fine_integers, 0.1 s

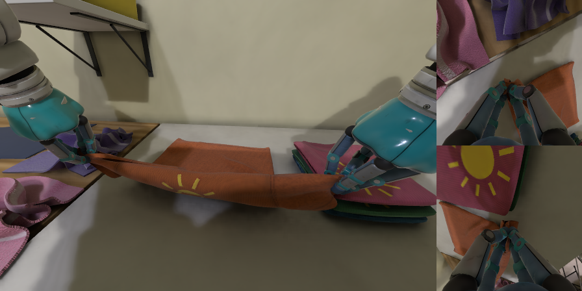R 371 -154 98, 24 19 -95, -82 57 -9, 0, tips 0 -8 124, 6 0 128, 0 5 127, -9 0 126. L 410 290 100, 36 5 -93, 88 32 35, 0, tips 0 3 122, 8 0 127, 0 -10 125, -6 0 127. Base. Head 6 29. Camera 168 9 263, 87 9 -48, 10 -100 0
37136,-15402,9840,-13262,25058,858,0,0,-766,12435,569,0,12766,0,521,12747,-940,0,12641,40994,28988,10037,16473,23268,3681,6,0,308,12190,797,0,12735,0,-1038,12530,-627,0,12739,0,0,0,1000,4995

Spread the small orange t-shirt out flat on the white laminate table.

35131,-15255,8351,-13364,25345,1103,0,0,2249,10041,-4166,0,8516,0,-4201,8539,3160,0,8644,39068,29164,8586,15918,24094,2739,0,0,-2108,10230,-3663,0,8529,0,3105,8660,3858,0,8494,0,0,-1,997,4974
